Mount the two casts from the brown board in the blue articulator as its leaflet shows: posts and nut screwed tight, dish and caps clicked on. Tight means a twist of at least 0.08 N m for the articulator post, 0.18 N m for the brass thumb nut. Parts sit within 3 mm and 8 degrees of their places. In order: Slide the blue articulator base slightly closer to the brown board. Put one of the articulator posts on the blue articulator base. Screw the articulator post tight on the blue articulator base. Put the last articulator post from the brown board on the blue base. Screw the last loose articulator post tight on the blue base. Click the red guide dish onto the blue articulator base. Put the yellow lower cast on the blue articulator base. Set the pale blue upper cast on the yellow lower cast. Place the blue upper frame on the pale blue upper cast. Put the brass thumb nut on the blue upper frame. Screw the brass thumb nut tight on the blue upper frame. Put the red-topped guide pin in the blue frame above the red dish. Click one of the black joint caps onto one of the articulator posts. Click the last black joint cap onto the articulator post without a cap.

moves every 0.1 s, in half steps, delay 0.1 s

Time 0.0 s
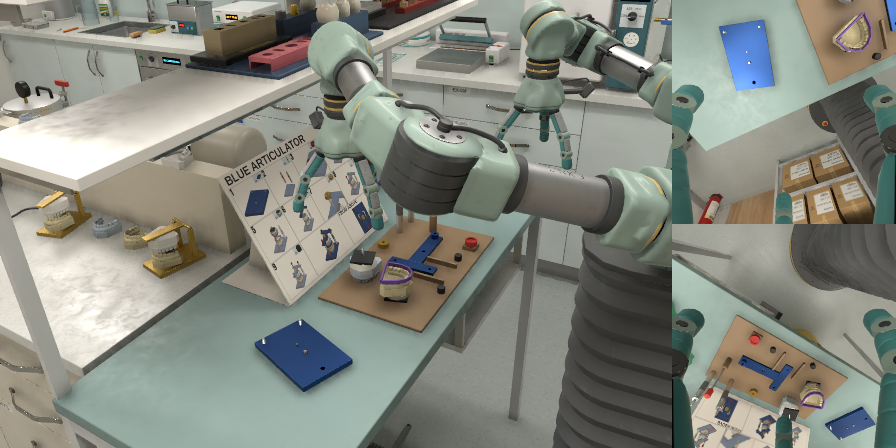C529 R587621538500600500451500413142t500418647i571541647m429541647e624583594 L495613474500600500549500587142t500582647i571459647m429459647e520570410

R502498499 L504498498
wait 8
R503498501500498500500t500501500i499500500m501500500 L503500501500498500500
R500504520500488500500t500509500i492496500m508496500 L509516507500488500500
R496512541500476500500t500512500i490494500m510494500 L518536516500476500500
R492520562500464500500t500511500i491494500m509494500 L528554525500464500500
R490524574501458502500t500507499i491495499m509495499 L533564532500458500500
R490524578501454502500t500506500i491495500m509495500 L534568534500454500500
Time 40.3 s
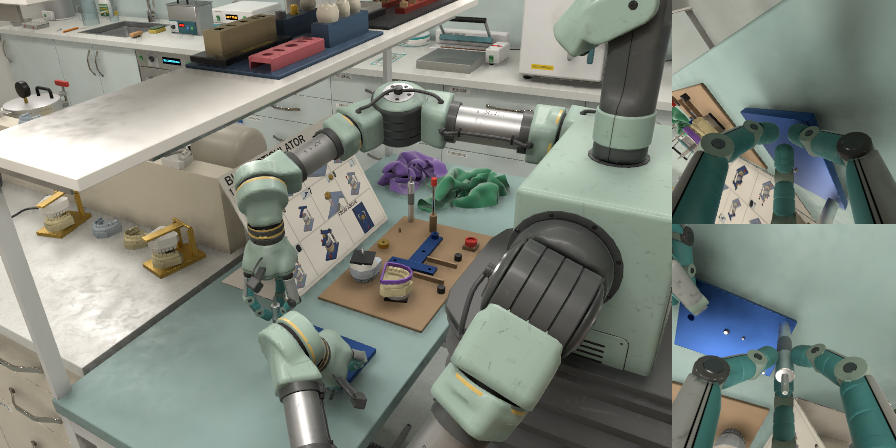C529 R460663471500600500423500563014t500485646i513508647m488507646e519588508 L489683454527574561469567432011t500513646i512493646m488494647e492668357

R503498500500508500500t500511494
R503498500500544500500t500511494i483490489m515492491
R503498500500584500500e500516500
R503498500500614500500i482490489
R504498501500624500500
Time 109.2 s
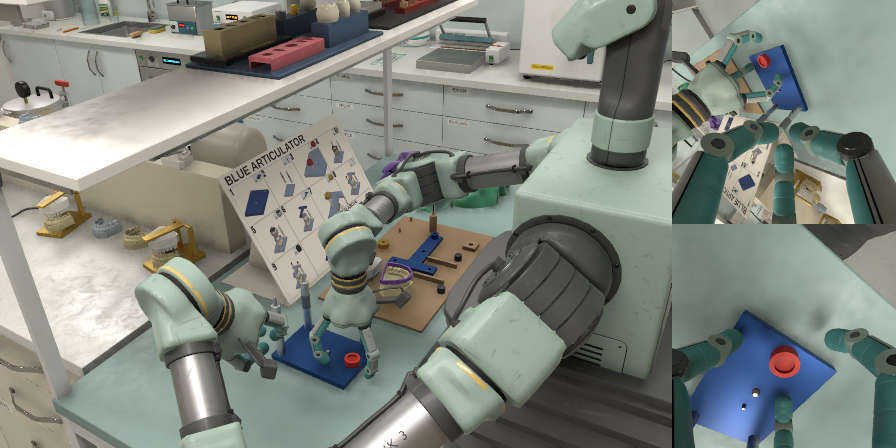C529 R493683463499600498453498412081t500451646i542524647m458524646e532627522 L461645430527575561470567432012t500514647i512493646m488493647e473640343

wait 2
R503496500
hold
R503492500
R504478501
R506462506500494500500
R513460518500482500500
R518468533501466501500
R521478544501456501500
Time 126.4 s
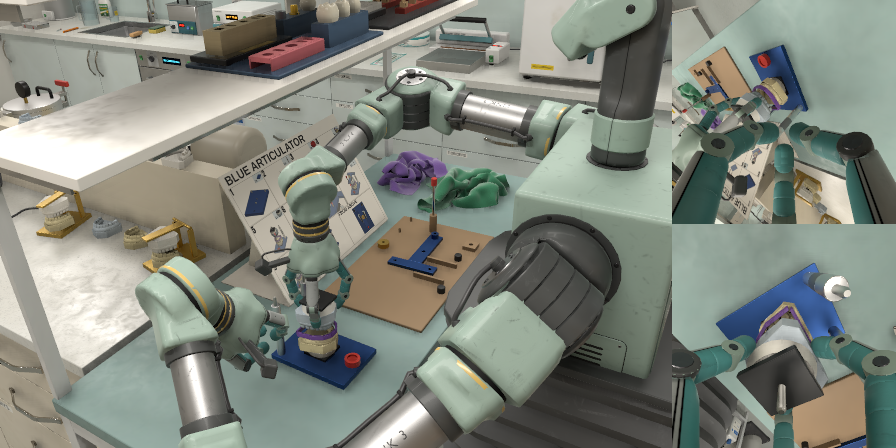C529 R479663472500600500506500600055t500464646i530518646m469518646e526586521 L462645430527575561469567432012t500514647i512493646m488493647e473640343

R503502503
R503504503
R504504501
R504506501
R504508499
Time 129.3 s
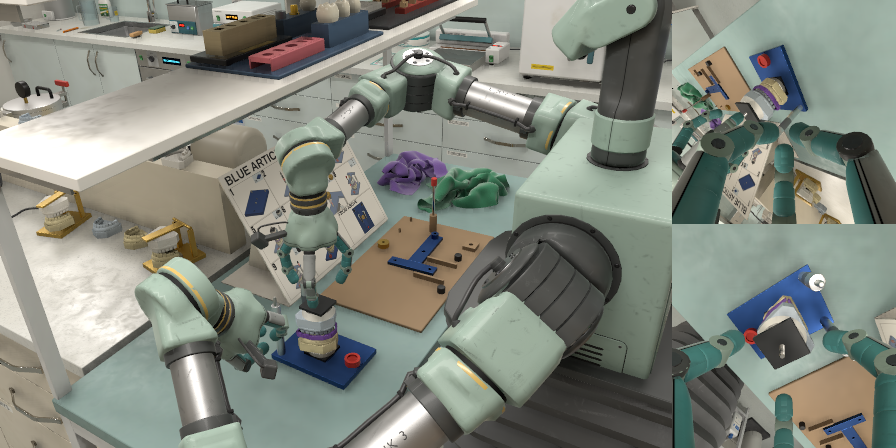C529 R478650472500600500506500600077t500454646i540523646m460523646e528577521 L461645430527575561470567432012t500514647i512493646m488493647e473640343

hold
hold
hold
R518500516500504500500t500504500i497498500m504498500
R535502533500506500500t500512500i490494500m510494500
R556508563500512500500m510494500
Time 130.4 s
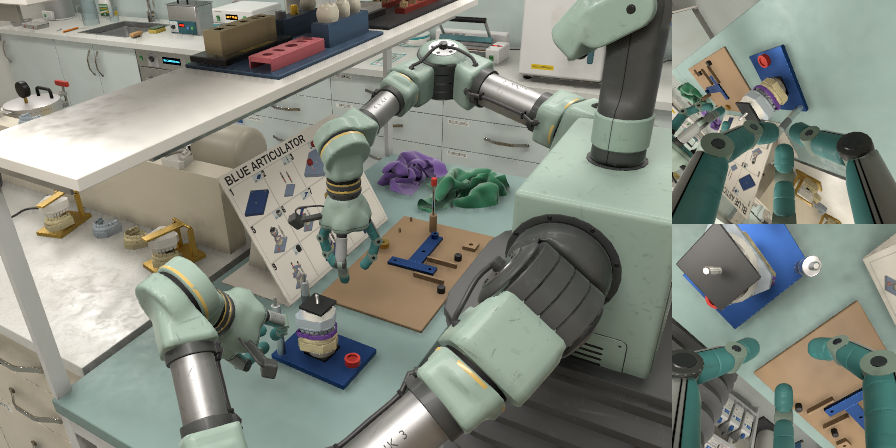C529 R493654490499600500519500598048t500467645i528516645m473516645e542578538 L462645430527575561469567432012t500514647i512493646m488493647e473640343

R571534609501520499500t500518494i477487491m523487490
R573536608501520499500t500499501i501501501m498501501
R577540607501520499500
R577542604500520500500
R578544602500520500500
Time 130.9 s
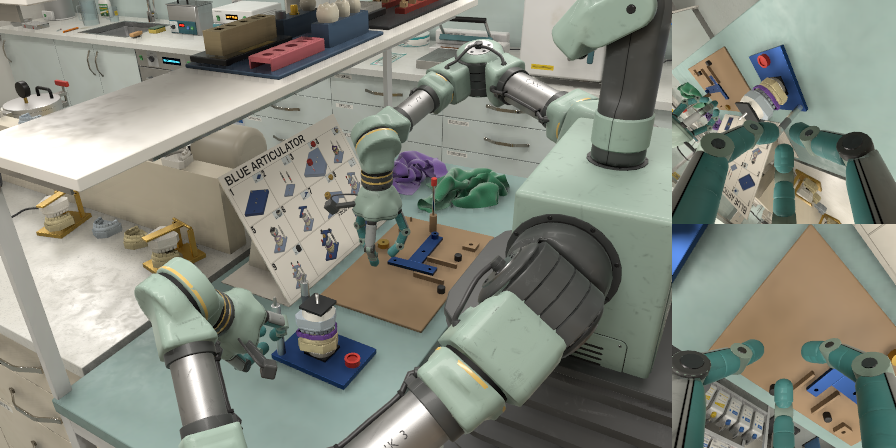C529 R510663517500600501535500594042t500470647i525514646m475514646e563583554 L461645430527575561470567432012t500514647i512493646m488493647e473640343

R577544601500520500500t500499500
R576544597500520500500m499501500
R569544590500518500500
R552542567500514500500
R532536541
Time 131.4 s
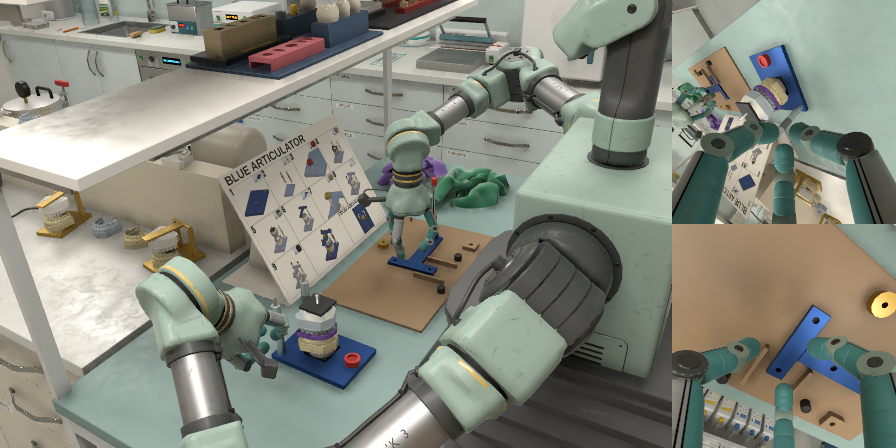C529 R525673538500600500549500587048t500468647i528516647m472516647e586590562 L462645430527575561470567432012t500514647i512493646m488493647e473640343

R514524517501504499500
hold
R501500499
hold
hold
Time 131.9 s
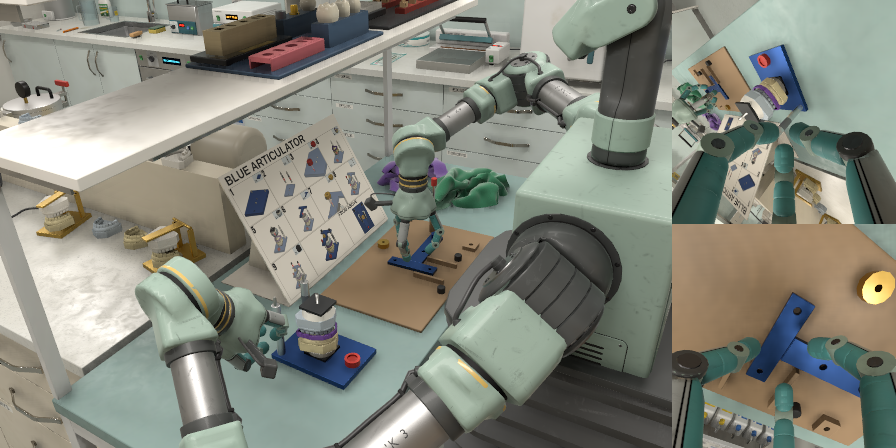C529 R528678542500600500551500586049t500468647i528516647m472516647e590593563 L461645430527575561470567432012t500514647i512493646m488493647e473640343

hold
hold
R501508499
R501520499
R501532499
R501534499
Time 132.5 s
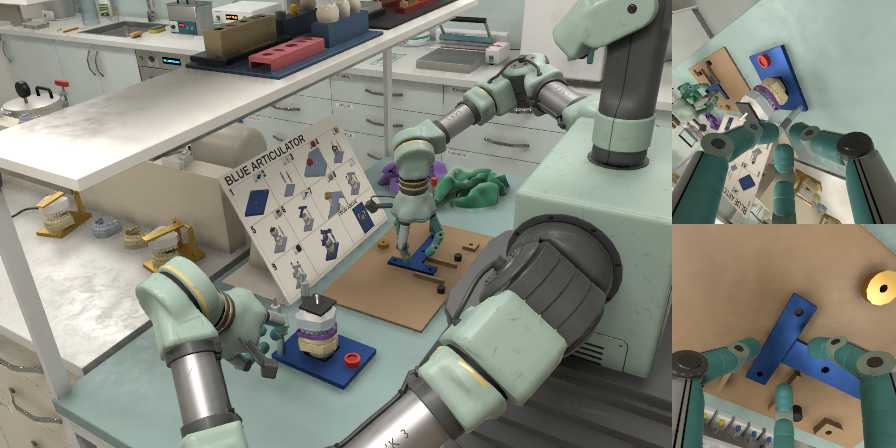C529 R528679542500600500551500586049t500468647i528516647m472516647e590594563 L462645430527575561469567432012t500514647i512493646m488493647e473640343

R501528499
R503522497
hold
hold
hold
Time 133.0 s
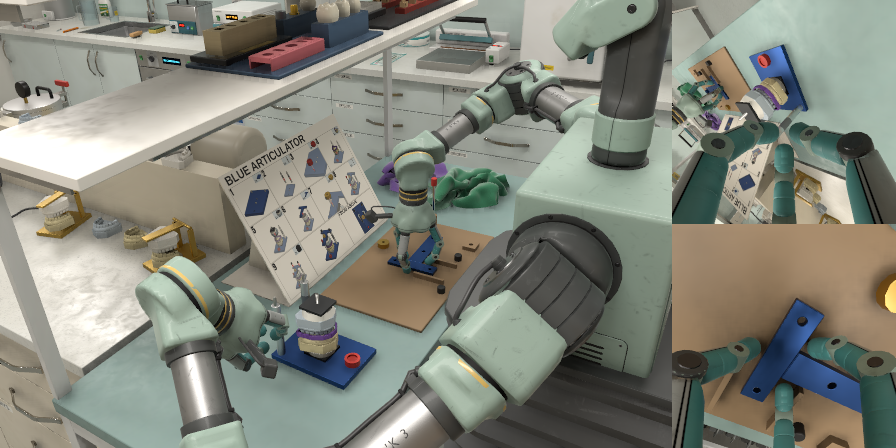C529 R528685542500600500551500586049t500468647i528516647m472516647e589597563 L462645430527575561470567432012t500514647i512493646m488493647e473640343

Rt500499500i501500500
hold
Rt500505500i496498500m504497500
Ri496497500m505497500
Rt500506500
Rt500505500i495497500m505497500
Rt500501500m505496500
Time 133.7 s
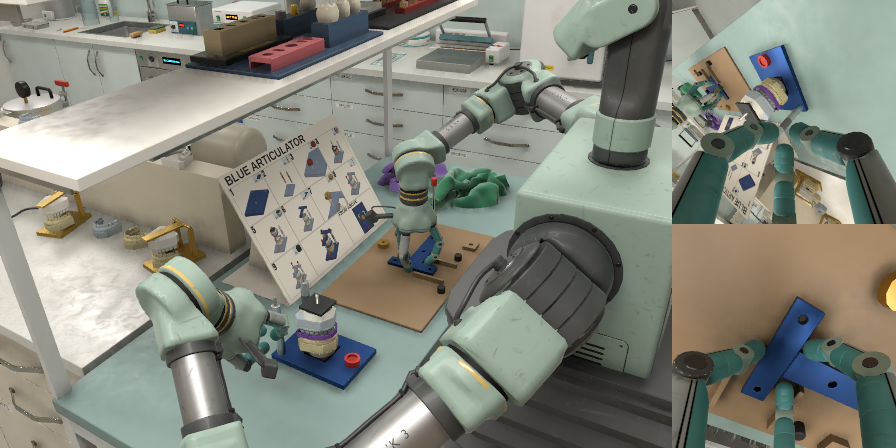C529 R528685542501600500551499586042t500472647i525514647m473516647e589597563 L462645430527575561469567432012t500514647i512493646m488493647e473640343

R501502501500500503500i499500499m506496499
Rt500508498i492495497m508495497
Rt500518493i480488490m520489490
R501498499t500526487i471483482m529484483
R503482500t500520491i478486488m521488489
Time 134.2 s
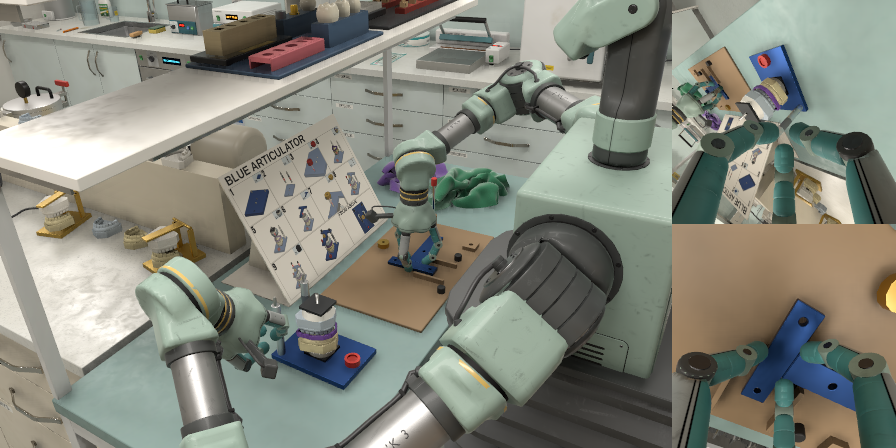C529 R528685542500600500551500586033t500476647i521512646m479513646e589597563 L462645430527575561470567432012t500514647i512493646m488493647e473640343

R500464497500502500500t500516493i482488490m517490491
R485452484500512500500t500509496i484491492m516492492
R466446469500524500500t500504498i490495495m510495495
R451448453500536500500m509495496
R442452444501542499500
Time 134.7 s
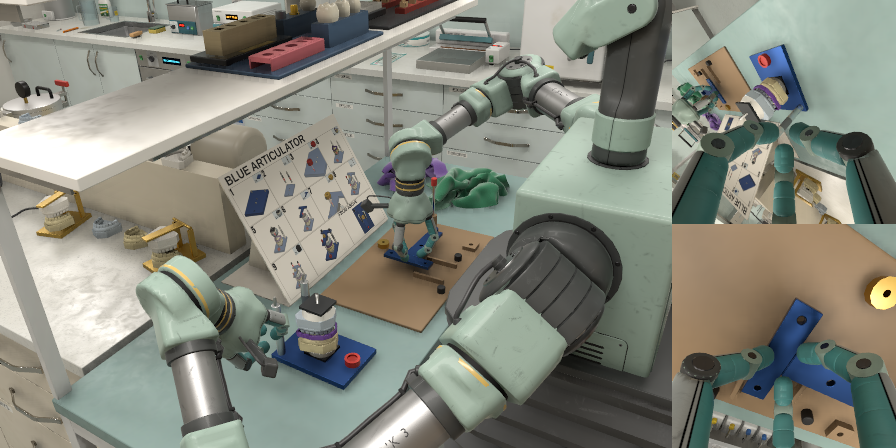C529 R524678539500600500558500581027t500481644i519511645m480511645e588594563 L462644431527575561469566432012t500514647i512493646m488493647e473640343

R438454440501546499500t500505498i489494495m511495495
R440456439500548500500
R441456440500548500500
R442456439500546500500
R442454439500546500500m510495495
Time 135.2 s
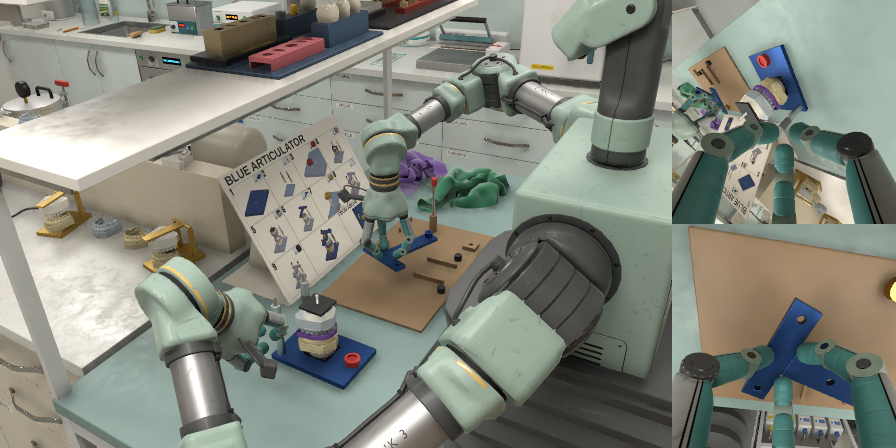C529 R511668526500600500583500556027t500481644i519510646m480511645e573591559 L461645430527575561470567432012t500514647i512493646m488493647e473640343

R444454437500546500500
R444454437500548500500t500505498i490495495
R445456436500546500500m509495496
R445456436500546500500
R447454437500546500500m509496496
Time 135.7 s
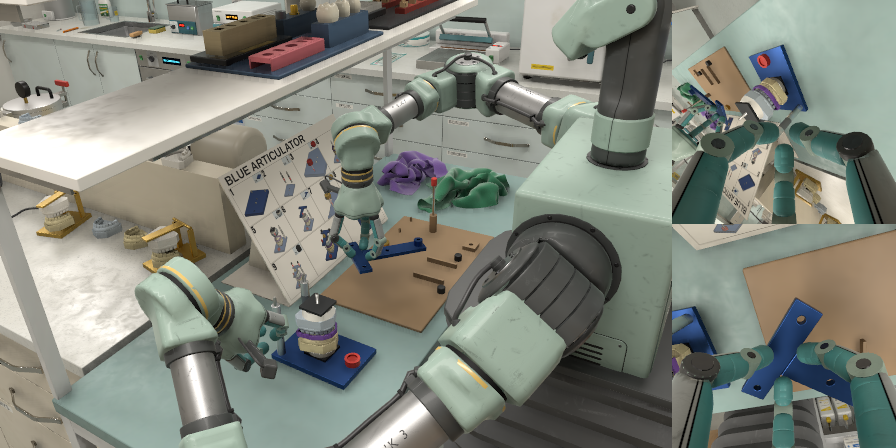C529 R498659512501600500597499523027t500481644i519511645m480511645e557588551 L461645430527575561470567432012t500514647i512493646m488493647e473640343

R447454437500546500500
R448456436500546500500
R447460435500546500500
R445466436500548500500t500504499i491495496
R442472436500548500500
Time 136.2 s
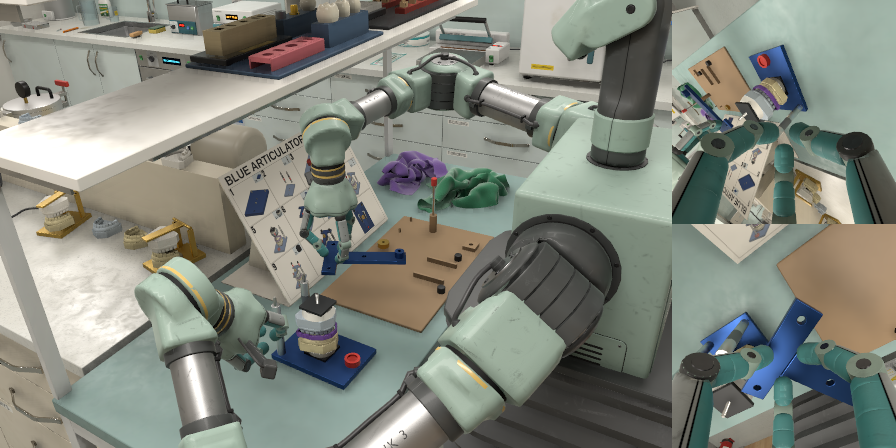C529 R487651499501600500600499491027t500481644i519511645m480511645e543585540 L461645430527575561470567432012t500514647i512493646m488493647e473640343

R442482436500548500500
R438490434500546500500i492496496m508496496
R441500437500544500500t500503499i493497497m507497497
R449506446500538500500t500502499i494497497m506498497
R464510460500528503500t500501499m505498498
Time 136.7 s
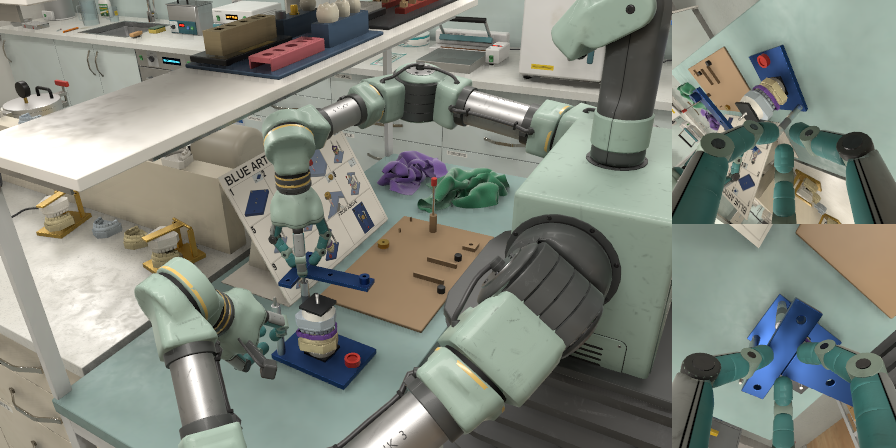C529 R471648483501600500588499453027t500481645i519511646m480511645e530585525 L461645430527575561470567432012t500514647i512493646m488493647e473640343

R480506477500516503500i495498498
hold
R501498499500502500500t500504499i495497498m505498498
R504500501t500495503i505503503m496503503
Rt500494503
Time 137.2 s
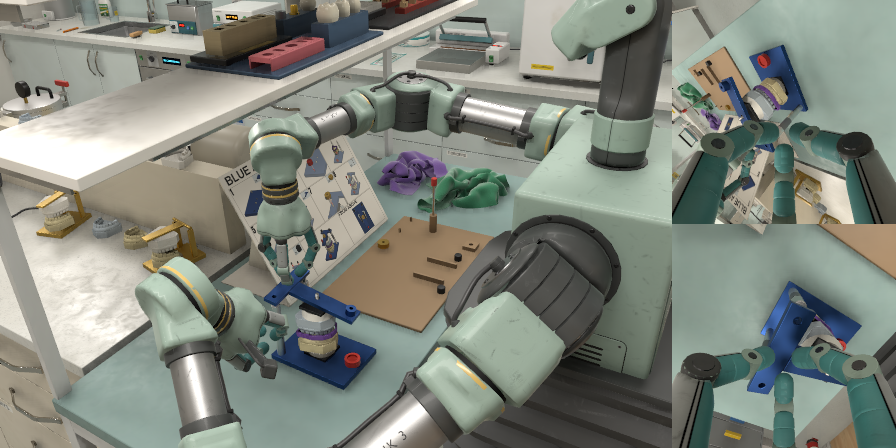C529 R467649479501600500583499444017t500483644i513508643m485509643e525587519 L462645430527575561469567432012t500514647i512493646m488493647e473640343

hold
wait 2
R504496501i501500500
Rt500497500i503501500m497501500
Rt500489500i510506500m490506500
R503498500t500489500i510506500
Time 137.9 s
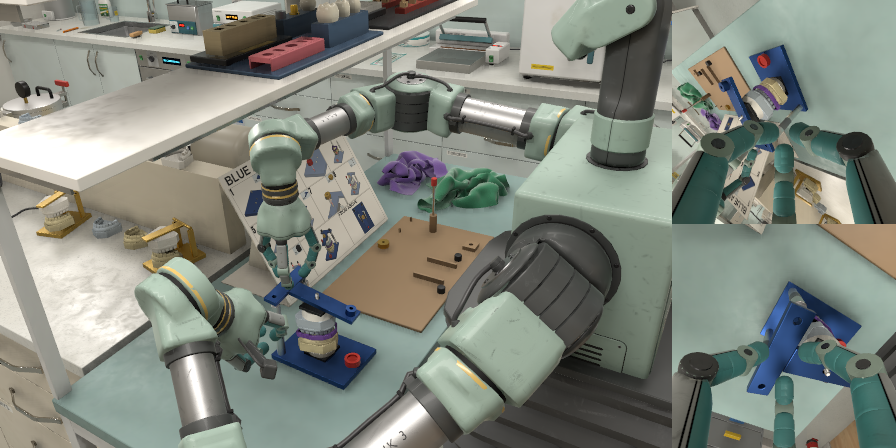C529 R467649479501600500583499444032t500476647i521512647m480512647e525587519 L461645430527575561470567432012t500514647i512493646m488493647e473640343

Rm493504500
hold
hold
R506498500501500501500
R506502497506496509500
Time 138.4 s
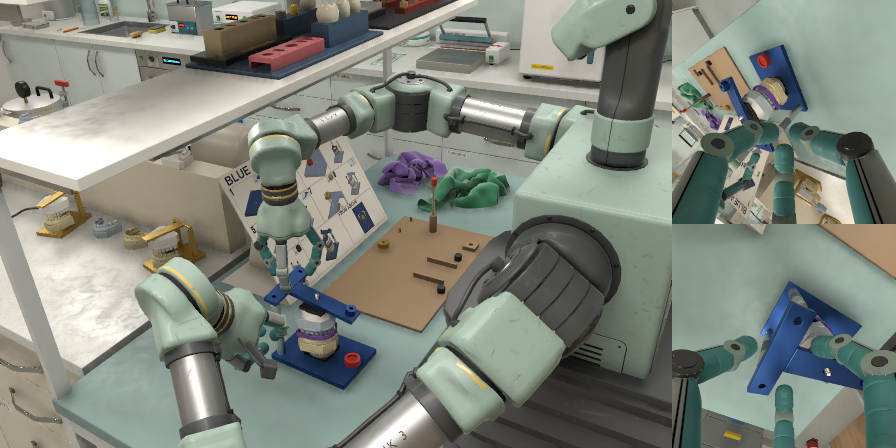C529 R467649479501600500583499444054t500465647i530518647m470517647e525587519 L461645430527575561470567432012t500514647i512493646m488493647e473640343

R509506494513492518500
R509510492515490524500
R509512492517490526500
R506514494513492518500
R503516497
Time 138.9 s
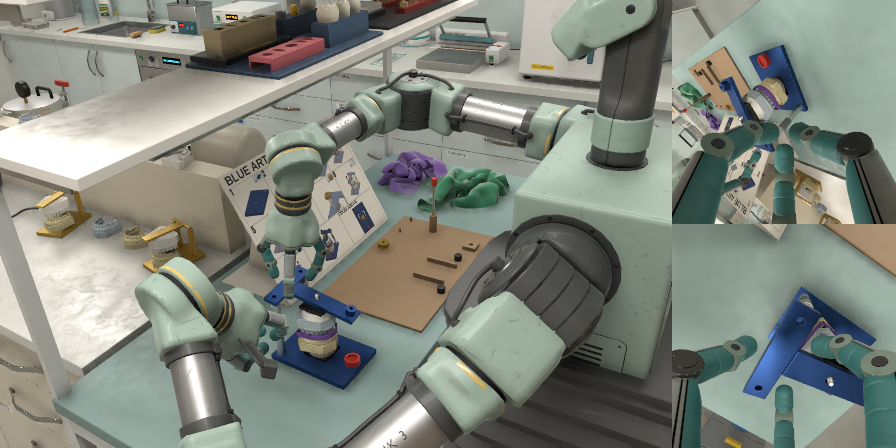C529 R468652478486599509585516450054t500465647i530518647m470517647e526587521 L462645430527575561470567432012t500514647i512493646m488493647e473640343

R501512501
hold
hold
hold
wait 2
Rt500504500i497498500m503498500
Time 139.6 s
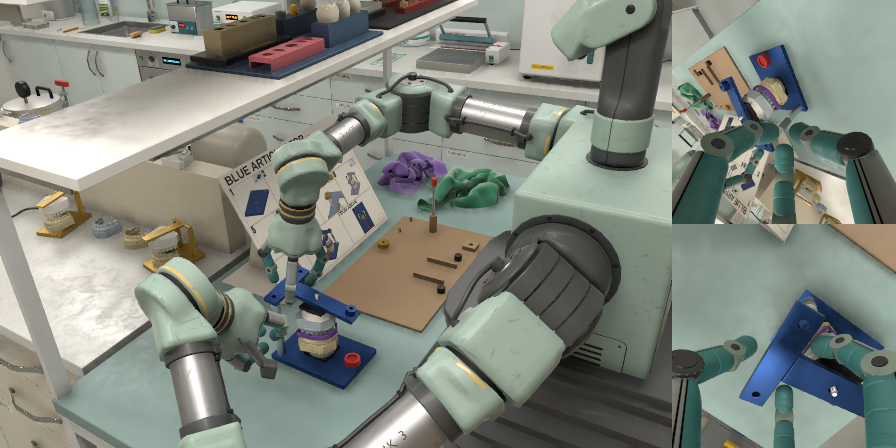C529 R467654478484598511585519452054t500465647i530518647m470517647e526588521 L461645430527575561470567432012t500514647i512493646m488493647e473640343

Rt500512500i490494500m510494500
Rt500507498i491495497m509495497
Rt500502500i498499500m502499500
Rt500503499i498499499m502498499
Rt500515495i484490493m517490493
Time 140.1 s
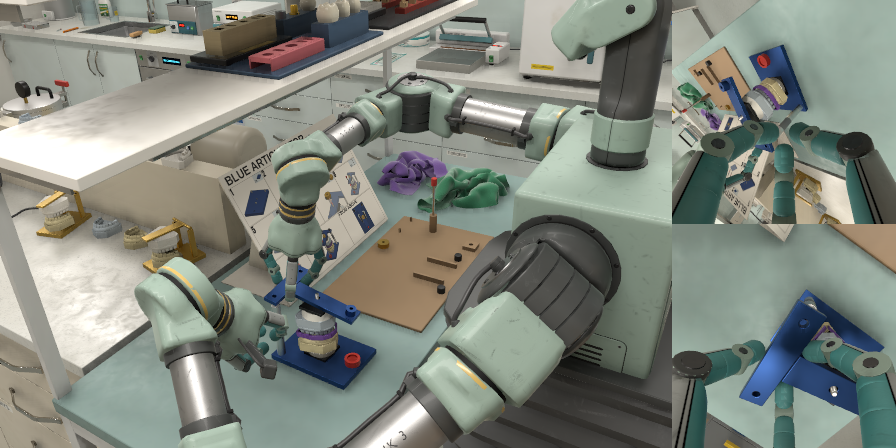C529 R467654478484598511585519451039t500472646i524514646m476514646e526588521 L461645430527575561470567432012t500514647i512493646m488493647e473640343

Rt500525489i471483483m529483483
Rt500529485i466480477m534480476
Rt500526486i469482480m531482479
R504494501497502497500t500520491i476486487m525486486
R504492501493502493500t500517492i479488489m522487488
R504490504492504489500m521487488
R503490506490506487500t500516493m521487489
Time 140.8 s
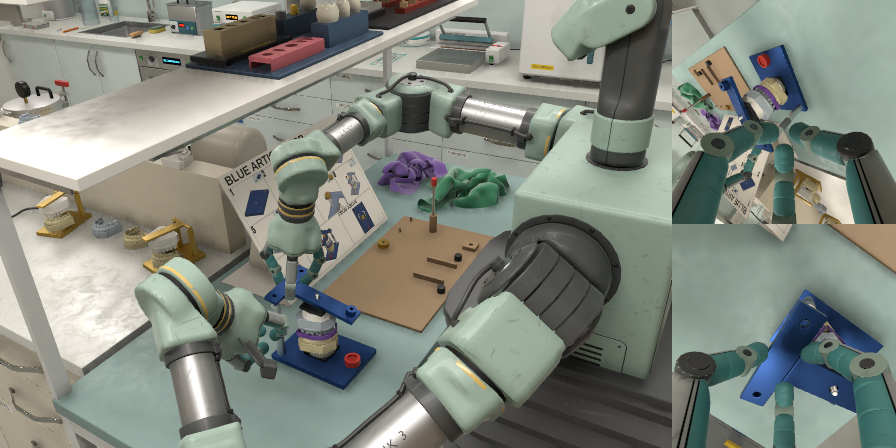C529 R467654478486599509585517451033t500476646i521513646m479513646e526588521 L461645430527575561470567432012t500514647i512493646m488493647e473640343

R503488506490506487500i479487489
R503488506490506487500m521488489
R503490506490506487500i480488489
R503490506490506487500
R503492503493504490500
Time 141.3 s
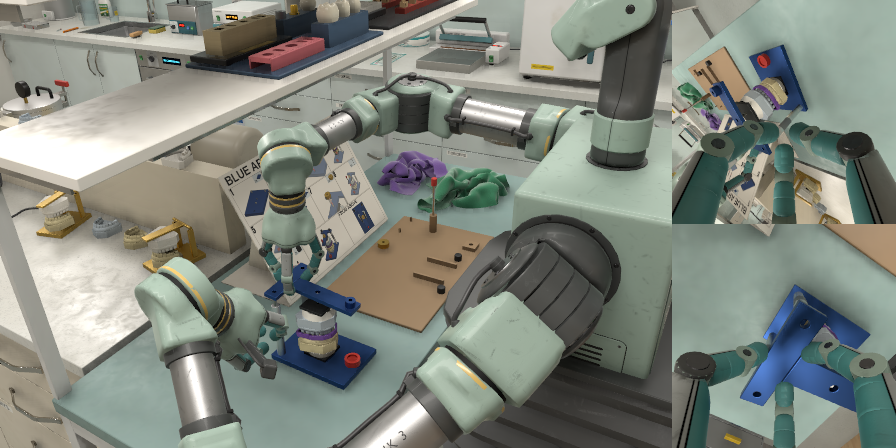C529 R467652479495600503584506447033t500476646i521513646m479513646e526588521 L461645430527575561470567432012t500514647i512493646m488493647e473640343

hold
Rt500518492i477486487m523486487
R504496501t500520490i475485485m526485484
Rt500522489i472483483m528483482
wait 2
R503498500497500497500
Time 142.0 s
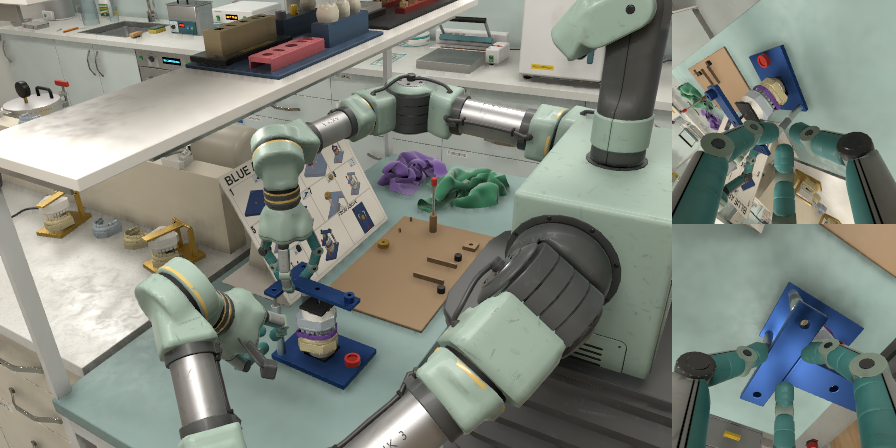C529 R468652479500600500583500445033t500476645i521513646m479513646e525588520 L461645430527575561470567432012t500514647i512493646m488493647e473640343

R501502501494500494500
R501506501
R501508501
R504510501
R506512500
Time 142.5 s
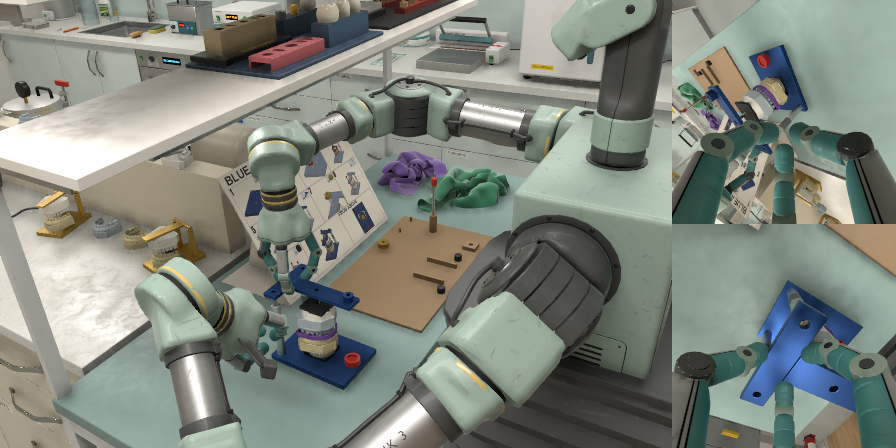C529 R467653479503600497583496445033t500476645i521513646m479513646e525589519 L461645430527575561470567432012t500514647i512493646m488493647e473640343

R506514500
R503516500
R503516500
R503514500
R504508501
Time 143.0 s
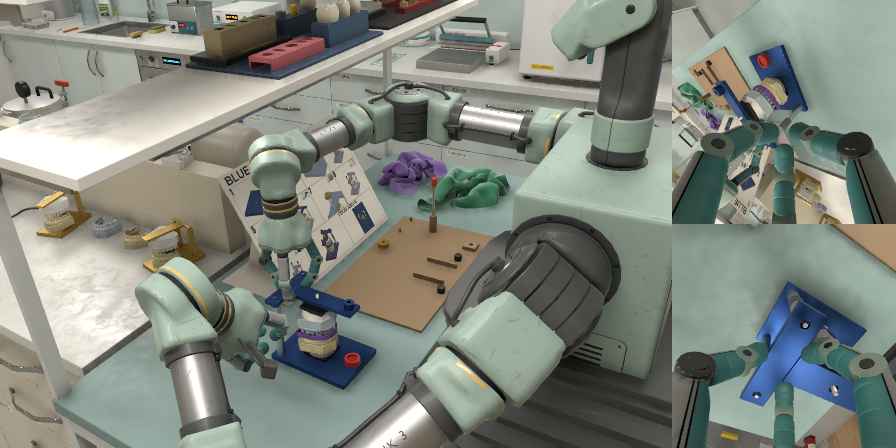C529 R467656479503600497583496445033t500476645i521513646m479513646e525592519 L461645430527575561470567432012t500514647i512493646m488493647e473640343

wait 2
R504500501t500517493i479487489m522487488
Rt500506498i492495497m508495497
Rt500499500i501500500m499500500
Rt500498500i502501500m498501500
Rt500497500i502501500m498501500
Rt500497500i503502500m497502500
